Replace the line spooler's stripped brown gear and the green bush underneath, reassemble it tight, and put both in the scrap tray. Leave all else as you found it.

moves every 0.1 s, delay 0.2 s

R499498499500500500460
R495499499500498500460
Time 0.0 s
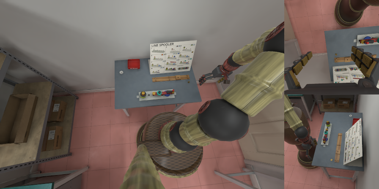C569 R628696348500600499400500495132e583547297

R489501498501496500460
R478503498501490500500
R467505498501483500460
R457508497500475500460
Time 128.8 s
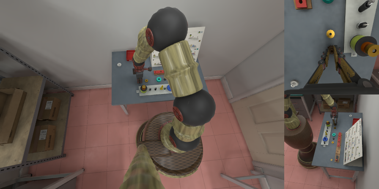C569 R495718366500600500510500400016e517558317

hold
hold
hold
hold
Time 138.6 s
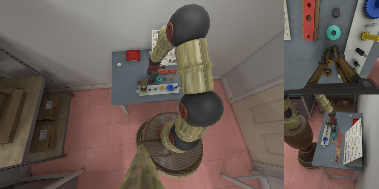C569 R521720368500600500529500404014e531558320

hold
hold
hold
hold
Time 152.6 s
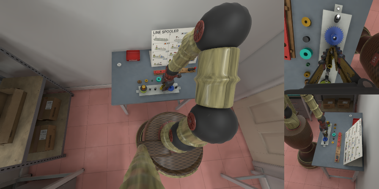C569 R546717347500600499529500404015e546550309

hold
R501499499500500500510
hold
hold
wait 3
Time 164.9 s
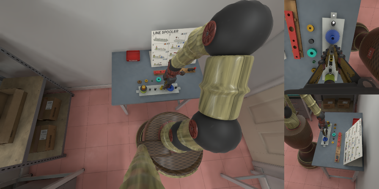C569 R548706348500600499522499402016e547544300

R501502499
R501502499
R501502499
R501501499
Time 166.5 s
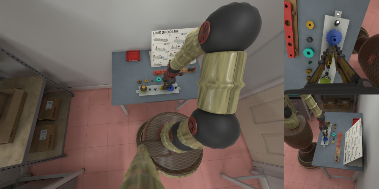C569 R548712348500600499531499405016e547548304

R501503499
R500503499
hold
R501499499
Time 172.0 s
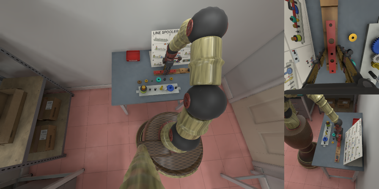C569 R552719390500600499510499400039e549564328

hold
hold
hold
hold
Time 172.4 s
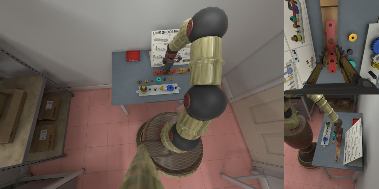C569 R552719390500600499510499400027e549564328

hold
hold
hold
R501492499
R500484499
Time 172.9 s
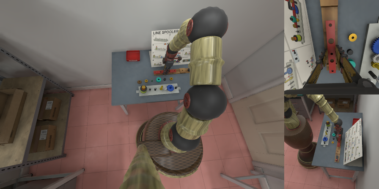C569 R552719390500600499510499400027e549564328

R500472500
R500465499
R501463496
R500468490
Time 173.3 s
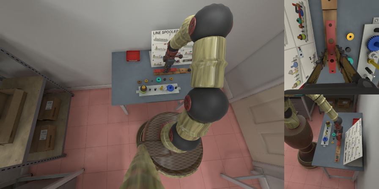C569 R552711390500600500510500400027e549561325

R500477482
R500486472
R499494462
R499496455
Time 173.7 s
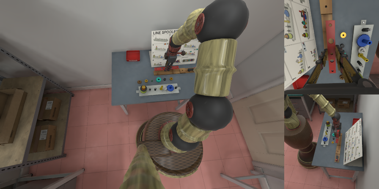C569 R552699384500600500510500400027e549552316

R499498450
R499498451
R499499456
R499499464
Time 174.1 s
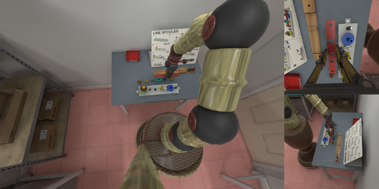C569 R551698365500600500510500400027e548545305

R499503471
R500507477
R501508485
R501507493
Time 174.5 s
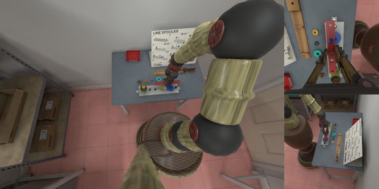C569 R550700351500600500510500400027e548542296

R500504497
hold
hold
hold
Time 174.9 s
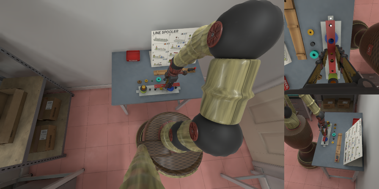C569 R550703348500600499510499400027e548543297

R501498499
hold
R501500499
R502502499
R502502499
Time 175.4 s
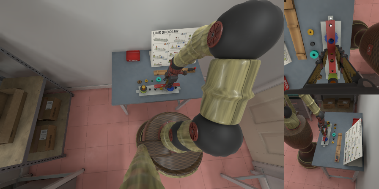C569 R550702348500600499510499401027e548542297

R501501499
R501501499
R501498499
hold
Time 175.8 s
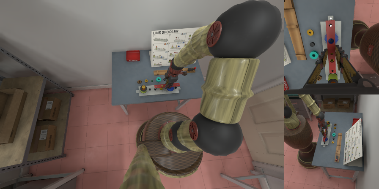C569 R550704348499600499510499401027e548543297

hold
hold
hold
hold
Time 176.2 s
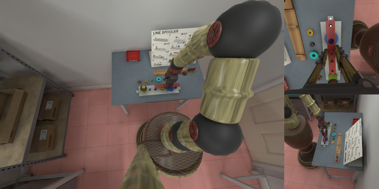C569 R550704348500600499510499401027e548543297

R500497499
R500496499
R501495499
hold
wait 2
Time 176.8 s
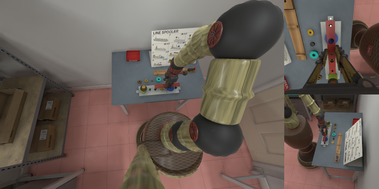C569 R550703348500600499510499401027e548543297

hold
R500500499
R500501499
R500501499
R500501499
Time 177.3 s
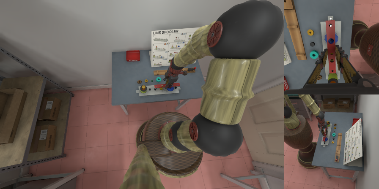C569 R550703348500600499510499401027e548543297

R501501499
R501501499
R501501499
R501501499
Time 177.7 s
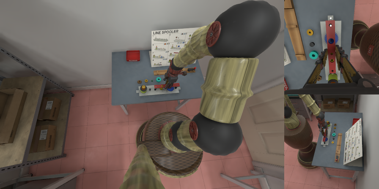C569 R550704348500600499510499401027e548543298

R501501499
R500502499
R500498499
hold
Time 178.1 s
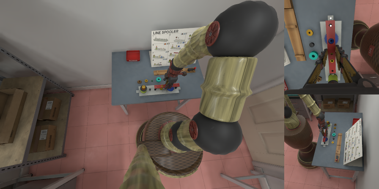C569 R550705348500600499510499400027e548544299

hold
hold
hold
hold
R501497499
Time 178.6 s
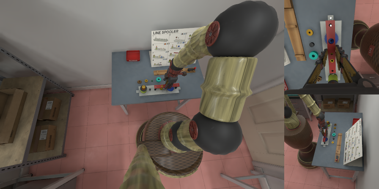C569 R550705348500600499510499400027e548544299

R501496499
R500496499
R500496499
hold
hold
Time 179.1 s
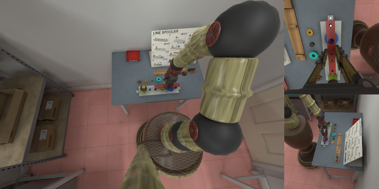C569 R550704348500600499510499400027e548543298

hold
R501499499
R501500499
R501501499
R501501499
R501501499
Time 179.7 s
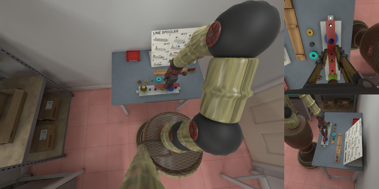C569 R550704348500600499510499401027e548543298

R501501499
R500502499
R500498499
hold
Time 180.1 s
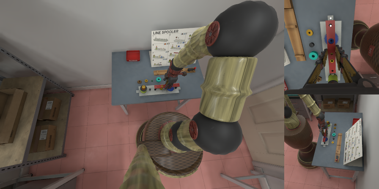C569 R550705348500600499510499400027e548544299

hold
hold
hold
hold
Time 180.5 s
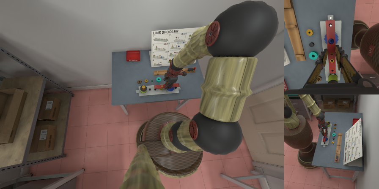C569 R550705348500600499510499400027e548544299

R501497499
R501496499
R501495499
hold
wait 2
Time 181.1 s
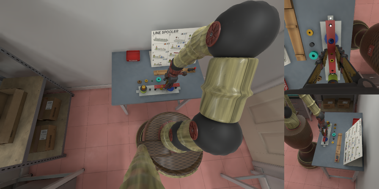C569 R550704348500600499510499400027e548543298

hold
R500499499
R500500499
R500501499
R501502499
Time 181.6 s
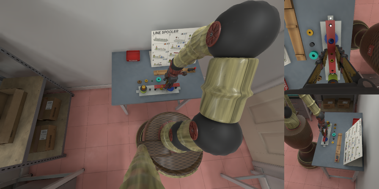C569 R550704348500600499510499400027e548543298

R501502499
R501501499
R500502499
R500503499
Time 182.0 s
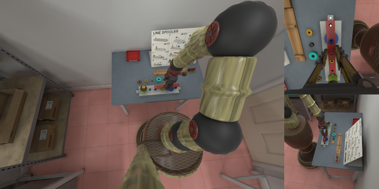C569 R550706348500600499510499400027e548544299

R501503499
R501502499
R501501499
R501501499
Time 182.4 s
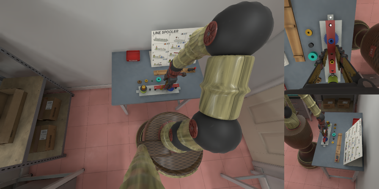C569 R550707348500600499510499401027e548545300

R501501499
R500501499
R500502500
R501503500
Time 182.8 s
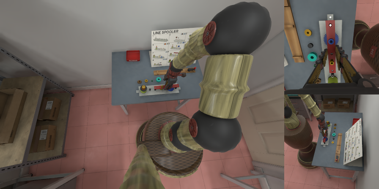C569 R550709348500600499510499401027e548546301

R501503499
R501502499
R500501499
R500501499
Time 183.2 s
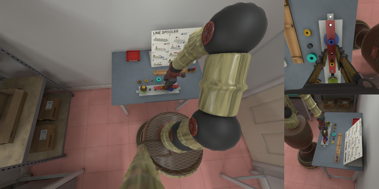C569 R550711348500600499510499400027e548547303

R501502499
R501503499
hold
R501498499
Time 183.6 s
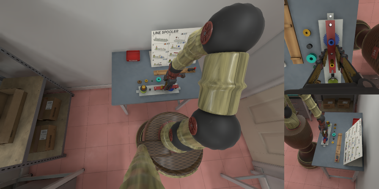C569 R550712348500600499510499401027e548548304

hold
hold
R500498499
hold
